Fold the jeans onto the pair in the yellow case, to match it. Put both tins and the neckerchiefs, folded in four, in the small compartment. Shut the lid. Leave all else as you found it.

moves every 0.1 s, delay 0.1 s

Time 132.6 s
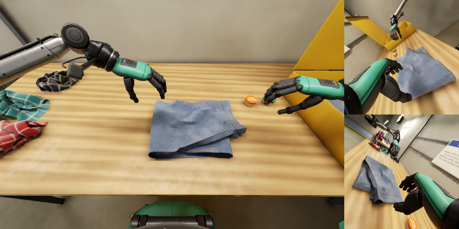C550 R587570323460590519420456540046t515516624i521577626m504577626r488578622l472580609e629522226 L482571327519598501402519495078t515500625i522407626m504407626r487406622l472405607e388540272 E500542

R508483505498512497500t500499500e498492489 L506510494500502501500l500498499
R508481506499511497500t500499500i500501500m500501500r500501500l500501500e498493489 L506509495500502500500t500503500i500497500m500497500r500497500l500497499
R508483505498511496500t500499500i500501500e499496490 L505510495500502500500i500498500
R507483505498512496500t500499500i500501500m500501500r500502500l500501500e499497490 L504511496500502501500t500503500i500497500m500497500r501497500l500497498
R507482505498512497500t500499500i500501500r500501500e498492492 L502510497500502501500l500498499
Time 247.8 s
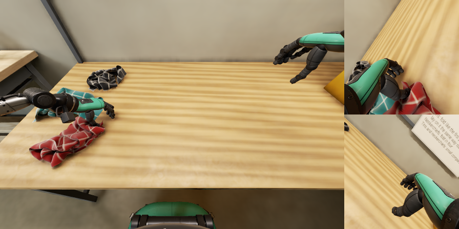C550 R592552341497598520483479596070t515504624i521589625m504589625r487590622l473589609e629530232 L427608332499600500436499423047t514482624i521421625m504420625r487422621l472420609e374533244 E500542

L497504497t501501500m500501500r500502500l500502500
L497504496t500498501i500505500m500505500r500504500l500504500
L497504496t500499501
L497504496t500499501i500505500r500505500l500505500
L498504496t500500501i500504500m500505500
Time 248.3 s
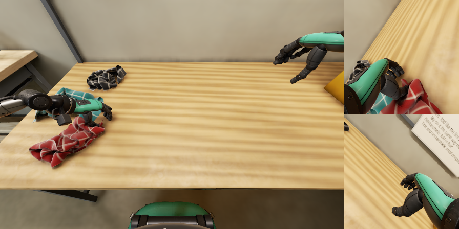C551 R592552341497598520483479596070t515504624i521589625m504589625r487590622l473589609e629530232 L426608331500600500436500423034t515476624i521427625m504426625r487427621l472425609e373533242 E500542

L498505497t501498500m500501500r500505500l500505500
L497505497t501502501i500502500m500502500r500501500l500502500
L497504497t501499501i500505500m500505500r500505500l500505500
L498504497t500500501i500505500m500505500
L498504497t500499501i500506500m500505500r500505500l500505500
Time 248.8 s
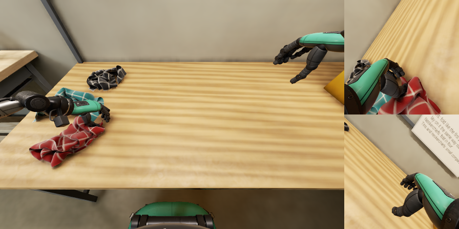C551 R592552341497598520483479596070t515504624i521589625m504589625r487590622l473589609e629530232 L425608330500600500436500423023t515470624i521433626m504431625r487433621l472431609e373534241 E500542

Lt500499501i500504500m500505500r500503500
L498504498t501501500m500501499r500505500l500505500
Lt501494498i500505498m500503499r500505500l500505500
L499504498t500500501i500505500m500504500
Lm500503501r500503500l500503500
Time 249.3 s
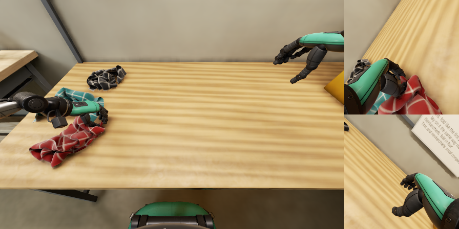C551 R592552341497598520483479596070t515504624i521589625m504589625r487590622l473589609e629530232 L424608329500600500436500423012t515465622i521440625m504437624r487440621l472438609e373534240 E500542

Lt500501502i500502501m500504501
L499504499t500499501i500502500m500504500
Lt501497499i500504499m500502499r500505500l500505500
Lt502488496i499509497m500504498r500506500l500506500
Lt502482493i499512496m500505498
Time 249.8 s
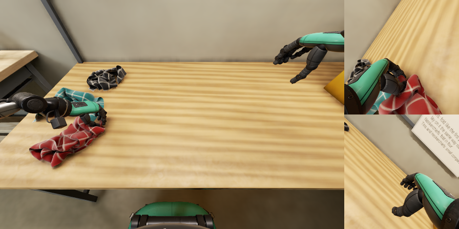C550 R592552341497598520483479596070t515504624i521589625m504589625r487590622l473589609e629530232 L424608329500600500436500423004t515462623i521444625m504442625r487445622l472443609e373534239 E500542

Lt502484494
hold
Lt503486494i499511496r500501500l500501500
Lm500503499
Lt503486494r500501500
Lt503485494
Li499512495r500501500l500501500
L500503500500500500500
L500502500
L500499500
L500494501
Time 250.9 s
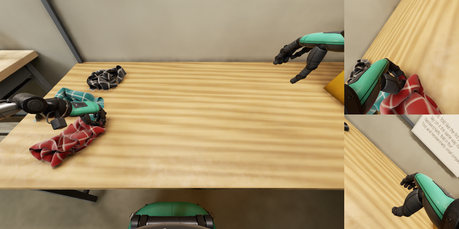C551 R592552341497598520483479596070t515504624i521589625m504589625r487590622l473589609e629530232 L424609328500600500435500424000t514458622i521445625m504446624r487450622l472448609e373534239 E500542

L501489501
L502486501
L502485501m501503499
L502484501
L502482501501499499500
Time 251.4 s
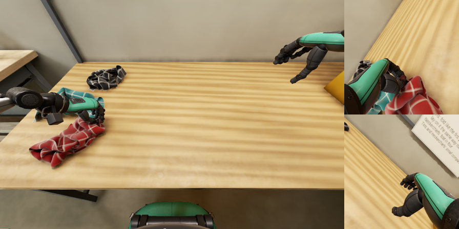C551 R592552341497598520483479596070t515504624i521589625m504589625r487590622l473589609e629530232 L425602329500600500436500424000t515457622i521445625m504447624r487450621l472448609e373533238 E500542

L502480501502498498500
L503478501503497498500
L504476501503497498500
L505474501503497497500
L505472502503497497500
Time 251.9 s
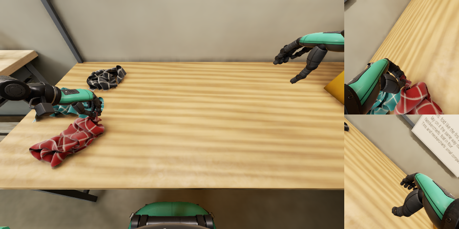C551 R592552341497598520483479596070t515504624i521589625m504589625r487590622l473589609e629530232 L426591329503600505439506421000t515457622i521446625m505447624r487450621l472448609e372533234 E500542

L505471502503498498500
L506471502503498498500
L506470502503497497500
L507469502503497497500
L507469502503497498500
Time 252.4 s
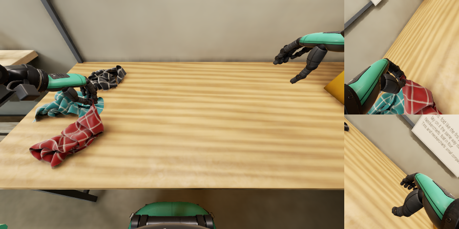C551 R592552341497598520483479596070t515504624i521589625m504589625r487590622l473589609e629530232 L430575331507599511444513418000t515457622i521446625m505447624r487450621l472448609e372532232 E500542

L509468503504496498500
L510467504505496497500
L511465504505496497500
L512464504505496497500
L513463505505496497500
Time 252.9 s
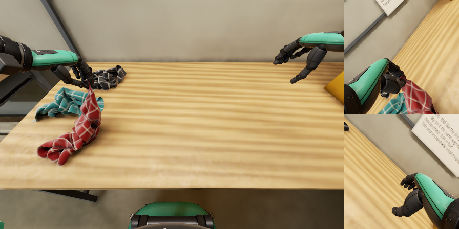C551 R592552341497598520483479596070t515504624i521589625m504589625r487590622l473589609e629530232 L435557333511597519450522416000t515457622i521446625m505447624r487450621l472448609e372530234 E500542

L513462505505496497500
L514462505505496498500
Re500500501 L515462506505496498500e503487513
L515462506505496497500e504484512
L515461506506496497500
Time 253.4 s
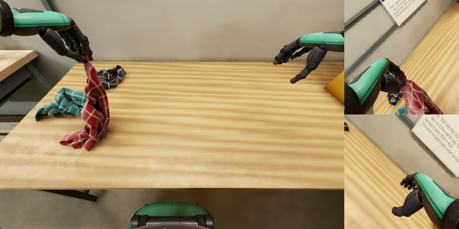C551 R592552341497598520483480596070t515504624i521589625m504589625r487590622l473589609e629530232 L442537336514595529458532415000t515457622i521446625m505447624r487450621l472448609e374524240 E500542

L515463506505497497500
L514463506505497497500
L514464506505496498500
L514465505506496498500
L514466505506497498500
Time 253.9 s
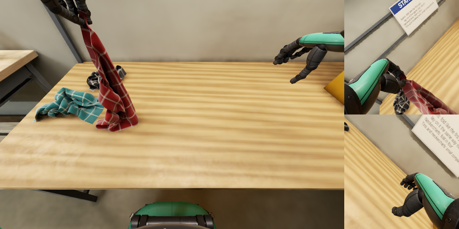C551 R592552341497598520483480596070t515504624i521589625m504589625r487590622l473589609e629530232 L450517340516591539466542416000t515457622i521446625m505447624r487450621l472448609e377516248 E500542

L514466505506497498500
L514466506506497498500
L514466506506497498500e510481510
L514466506506497498500
L514466506506497498500
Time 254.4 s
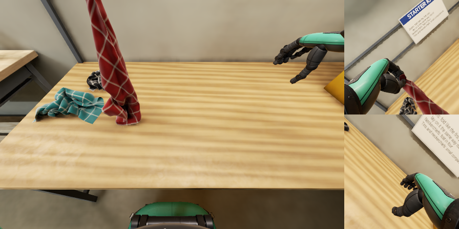C551 R592552341497598520483480596070t515504624i521589625m504589625r487590622l473589609e629530232 L458498343517585549472552419000t515457622i521446625m505447624r487450621l472448609e382507254 E500542

L515467506506497498500
L515467506506497499500
L514467506506497499500
L514467506506497498500e515482508
L515468506506497498500e516481507
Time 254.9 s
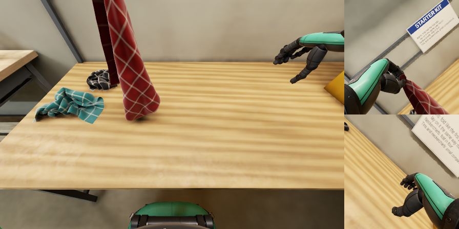C551 R592552341497598520483480596070t515504624i521589625m504589625r487590622l473589609e629530232 L466480347516579559478561424000t515457622i521446625m505447624r487450621l472448609e390498261 E500542

L515468506506497498500e517482508
L515468507506497498500e518484508
L515469507506497498500e519484508
L514471507506497498500e518486507
L509481504
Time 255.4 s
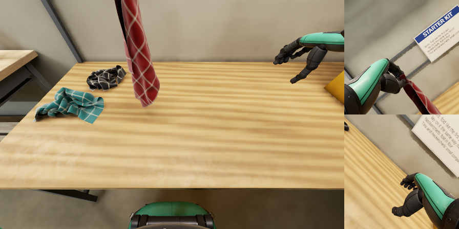C551 R592552341497598520483480596070t515504624i521589625m504589625r487590622l473589609e629530232 L474463351515572567484569429000t515457622i521446625m505447624r487450621l472448609e400489265 E500542

L503494501
hold
hold
hold
hold
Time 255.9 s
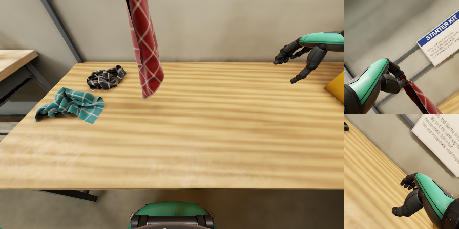C551 R592552341497598520483479596070t515504624i521589625m504589625r487590622l473589609e629530232 L475460352515571569485571431000t515457622i521446625m505447624r487450621l472448609e401488265 E500542

hold
hold
hold
hold
hold
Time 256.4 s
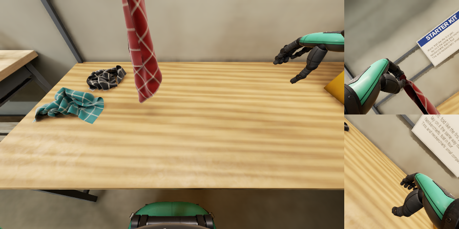C551 R592552341497598520483479596070t515504624i521589625m504589625r487590622l473589609e629530232 L475460352515571569485571431000t515457622i521446625m505447624r487450621l472448609e401488265 E500542

hold
hold
hold
hold
hold
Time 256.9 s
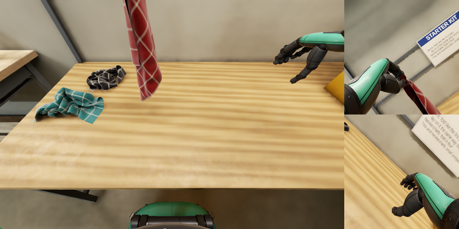C551 R592552341497598520483479596070t515504624i521589625m504589625r487590622l473589609e629530232 L475460352515571569485571431000t515457622i521446625m505447624r487450621l472448609e401488265 E500542

hold
hold
hold
hold
hold
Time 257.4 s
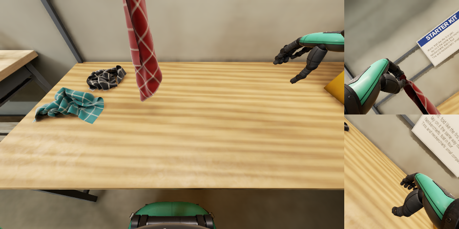C551 R592552341497598520483479596070t515504624i521589625m504589625r487590622l473589609e629530232 L475460352515571569485571431000t515457622i521446625m505447624r487450621l472448609e401488265 E500542

hold
hold
hold
hold
hold
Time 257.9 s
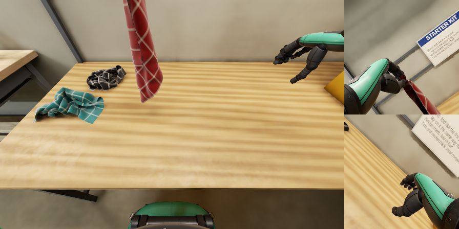C551 R592552341497598520483479596070t515504624i521589625m504589625r487590622l473589609e629530232 L475460352515571569485571431000t515457622i521446625m505447624r487450621l472448609e401488265 E500542

hold
hold
hold
hold
hold
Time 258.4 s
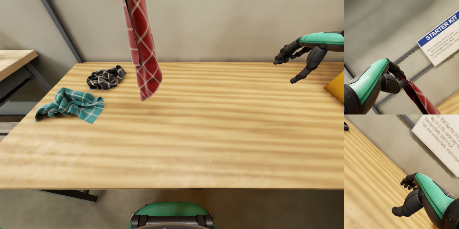C551 R592552341497598520483479596070t515504624i521589625m504589625r487590622l473589609e629530232 L475460352515571569485571431000t515457622i521446625m505447624r487450621l472448609e401488265 E500542

hold
hold
hold
hold
hold
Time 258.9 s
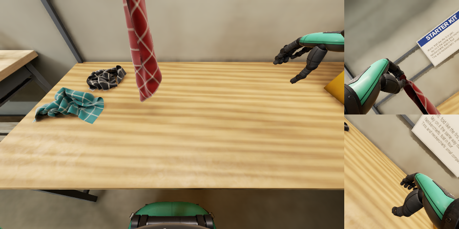C551 R592552341497598520483479596070t515504624i521589625m504589625r487590622l473589609e629530232 L475460352515571569485571431000t515457622i521446625m505447624r487450621l472448609e401488265 E500542

hold
hold
hold
hold
hold
hold
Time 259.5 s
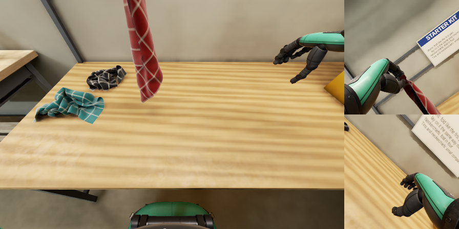C551 R592552341497598520483479596070t515504624i521589625m504589625r487590622l473589609e629530232 L475460352515571569485571431000t515457622i521446625m505447624r487450621l472448609e401488265 E500542

hold
hold
hold
hold
hold
R491499498501503506500t500501500i500499500m500499500r500499500
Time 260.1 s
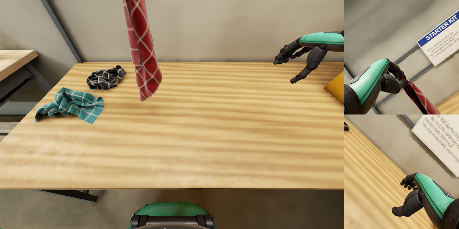C551 R592552341497598520483479596070t515504624i521589625m504589625r487590622l473589609e629530232 L475460352515571569485571431000t515457622i521446625m505447624r487450621l472448609e401488265 E500542

R482499496502506511500m501500500l500501500
R478499495502507513500t500506500i500497500m500499500
R478499496502507514500t500502500i500498500m500498500r500498500
R478499496502507514500t500505500i500497500
R477499496502507514500t500499500i500499500m500498500l500499500
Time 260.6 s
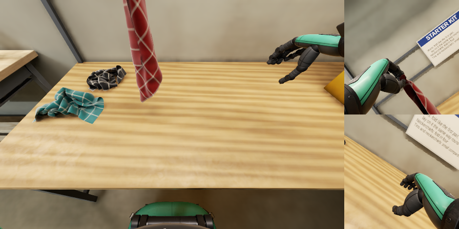C551 R581552339479595525498474597064t515508624i521587625m504588625r487588622l473590609e629530229 L475460352515571569485571431000t515457622i521446625m505447624r487450621l472448609e401488265 E500542

R475499496502507514500r500499500
R475499496502507513500t500499500i500499500m500498500r500498500l500498500
R474500497502507513500
R473500497502507514500t500502500i500498500m500498500r500498500l500498500
R473500497502507514500t500505500i500498500l500499500
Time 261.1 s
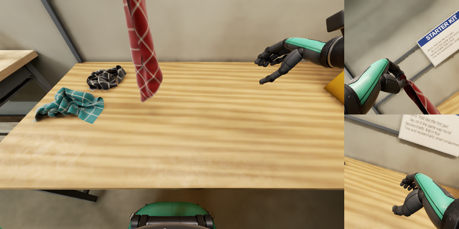C551 R567551338460586532518473595062t515508624i521585625m504585625r488586622l473587609e629531229 L475460352515571569485571431000t515457622i521446625m505447624r487450621l472448609e401488265 E500542

R473501497502507514500t500502500m500498500r500498500l500499500
R472501497502507514500t500504500i500498500
R471500497502507514500t500501500m500498500r500498500l500499500
R471500497502507514500
R471501498502507513500i500499500m500498500r500498500l500498500
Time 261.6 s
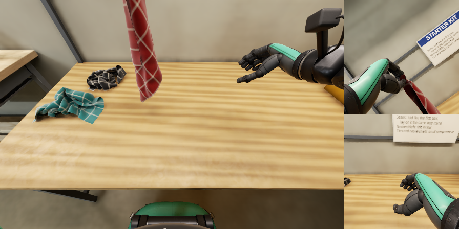C551 R552551337444572541536476590055t515512624i521582625m504583625r488583622l473585609e629531235 L475460352515571569485571431000t515457622i521446625m505447624r487450621l472448609e401488265 E500542

R470501498502504514500
R469502498502500514500t500501500i500498500m500498500r500498500l500498500
R469501499501498514500t500504500i500498500
R468501499501498514500t500502500i500498500m500498500r500498500l500498500
R467501500502499514500t500503500i500498500
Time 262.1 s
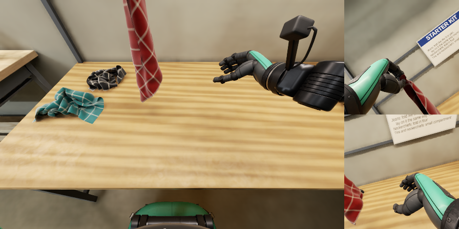C551 R535551336429554545544484588051t515514624i521580625m504581625r488581622l473583609e627534245 L475460352515571569485571431000t515457622i521446625m505447624r487450621l472448609e401488265 E500542

R466502500502499514500t500507500i500496500m500497500r500498500l500498500
R466502500501498514500t500502500i500499500m500499500e488509528
R465501500501498514500t500505500i500497500m500497500r500498500e487510529
R464501500502498514500t500498500i501500500m500499500l500499500
R463502500501499514500t500499500i501500500r500498500l500498500
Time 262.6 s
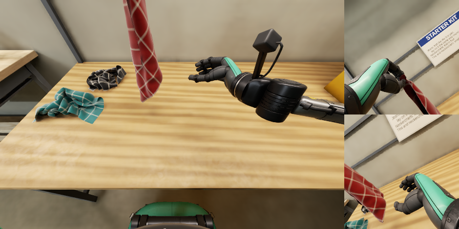C551 R515551336416533544544493589043t515519624i521577625m504577625r488578622l473581609e620540261 L475460352515571569485571431000t515457622i521446625m505447624r487450621l472448609e401488265 E500542

R462501500501499514500i500499500m500499500e477532527
R465501501501499513500e475538522
R479501501501499508500e483527511
R493501500e494510503
hold
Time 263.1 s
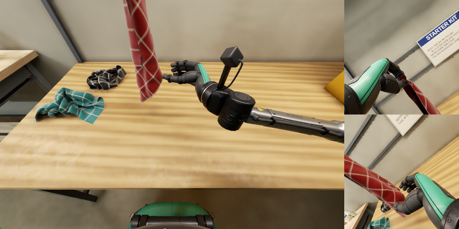C551 R500551337411515542543500590043t515518624i521576625m504576625r488577622l473579609e611553270 L475460352515571569485571431000t515457622i521446625m505447624r487450621l472448609e401488265 E500542

hold
hold
hold
hold
hold
hold
